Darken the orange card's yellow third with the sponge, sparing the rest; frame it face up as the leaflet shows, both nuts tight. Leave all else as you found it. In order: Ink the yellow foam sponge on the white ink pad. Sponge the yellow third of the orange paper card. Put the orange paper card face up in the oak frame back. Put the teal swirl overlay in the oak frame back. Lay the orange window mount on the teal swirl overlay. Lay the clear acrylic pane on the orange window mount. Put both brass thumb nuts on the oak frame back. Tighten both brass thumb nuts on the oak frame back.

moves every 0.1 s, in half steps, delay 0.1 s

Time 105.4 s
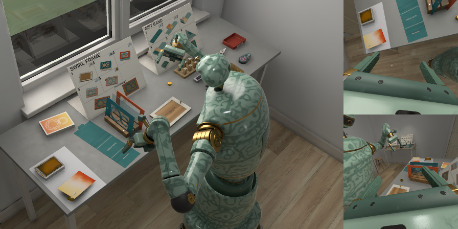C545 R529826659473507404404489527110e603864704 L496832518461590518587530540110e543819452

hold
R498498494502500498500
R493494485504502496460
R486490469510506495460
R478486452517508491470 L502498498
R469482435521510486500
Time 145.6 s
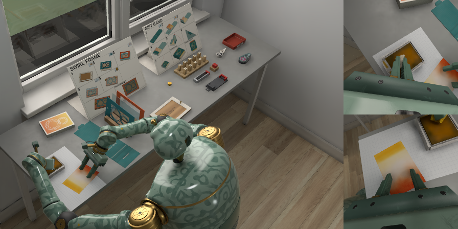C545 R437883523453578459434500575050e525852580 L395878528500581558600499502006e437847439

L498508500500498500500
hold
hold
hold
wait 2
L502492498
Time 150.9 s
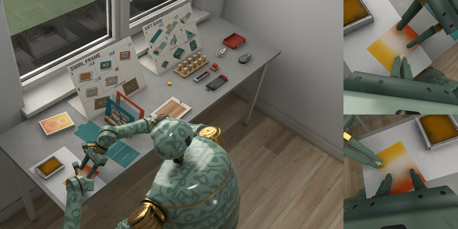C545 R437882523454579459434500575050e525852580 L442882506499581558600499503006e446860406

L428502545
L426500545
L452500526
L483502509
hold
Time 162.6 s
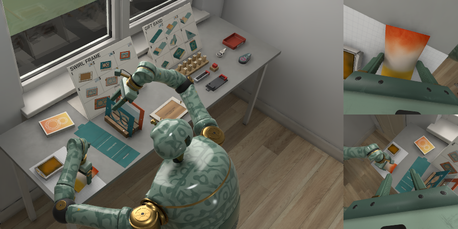C545 R467804558438578487479500598050e546806600 L435884518499600500585500447089e434834445

L502446500
L502442500
L500456500
L500478500
hold
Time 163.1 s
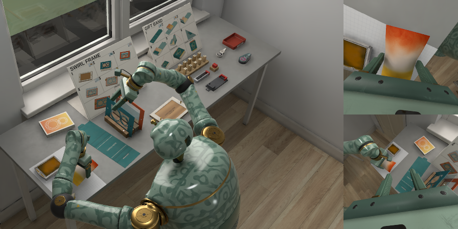C545 R467804558438578487479500598050e546806600 L435873518499600499584500446086e433827446

hold
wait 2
R506494504 L512496503
R509490513500502500500 L523492510500504500500
R516482523500504500500 L539486521500508500500
R522476530500506500500 L554482528500512500500e511498535
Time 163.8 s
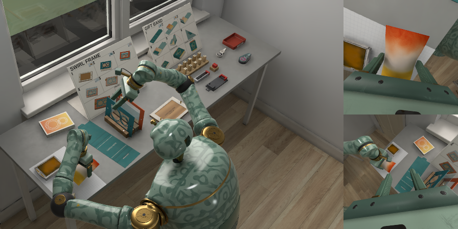C545 R468802560438578488480500598050e548804601 L438872519499600499583500444086e434826448

R526474534500506500500 L570476535500516500500
R524476534500506500500 L581472540500518498500
R518482527 L587470541500518498500
R511488515500502500500 L587472539502516500500
R506492504 L578476534502516500500
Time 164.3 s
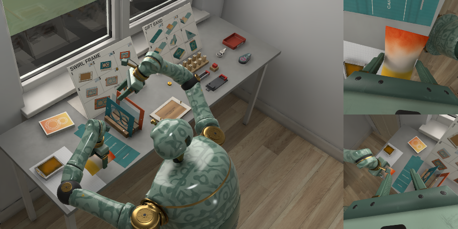C545 R473797568438578490485500599050e553802602 L458865530500600499574500433086e439822463

L566478527500514498500
L547484518500510498500e520498532
L529490510
L516496505500502500500
hold
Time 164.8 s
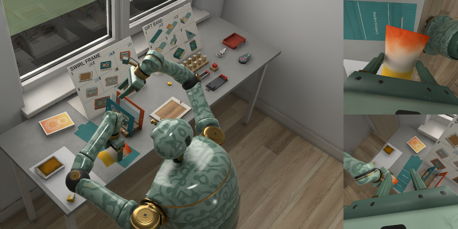C545 R473796569438578491485500599050e554802602 L472861536500600500567500426086e444821470

R502500500
hold
hold
hold
B500499500
B499496501
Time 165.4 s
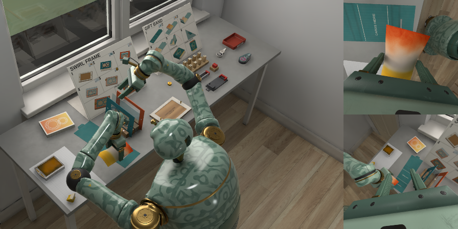C545 R473796569438578491485500599050e554802602 L472861536500600500567500426086e444821470

B497491502
B495486502
B493481502
B492477503
B491473505
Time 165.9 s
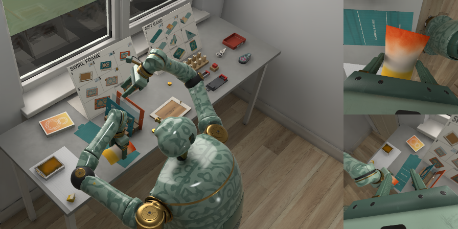C545 R479796573438578490484500599050e560802607 L477861540500600500568500426086e451821475

B490468505
B488464505
B487461506
B486457507
B485454507
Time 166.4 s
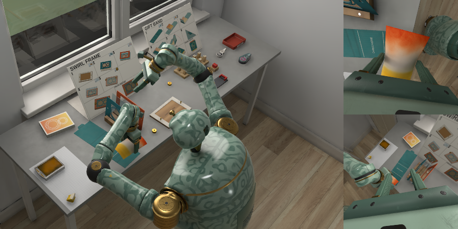C545 R492796583438578489482500598050e573802620 L491861550500600500569500428086e467821486

B483451507
B483449508
B483447509
B482446508
B481445508
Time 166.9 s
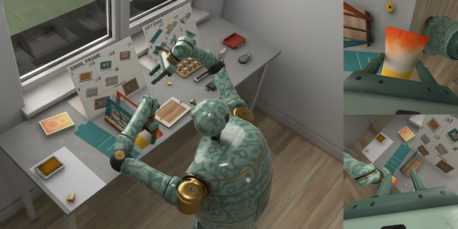C545 R510796599438578487479500598050e591802639 L511861566500600500571500430086e489821501

B481444509
B482444509
B482445508
B482445508
B482446508
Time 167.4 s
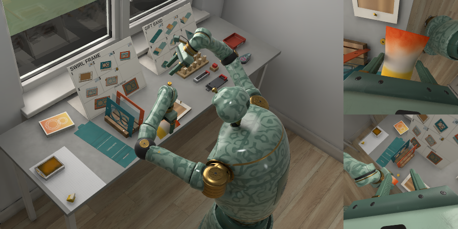C545 R531796618439578485476500597050e610802660 L532861585500600500573500432086e512821519

B482447508
B483449508
B484452508
B485454507
B486457506
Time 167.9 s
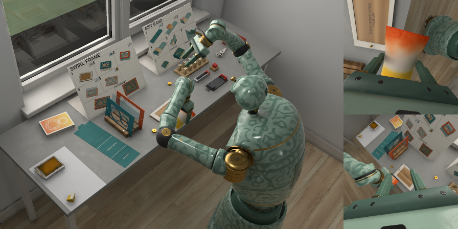C545 R549796635439578483473500596050e626802679 L551861602500600500576500434086e533821535

B487460506
B488465506
B489468505
B491472504
B492477503
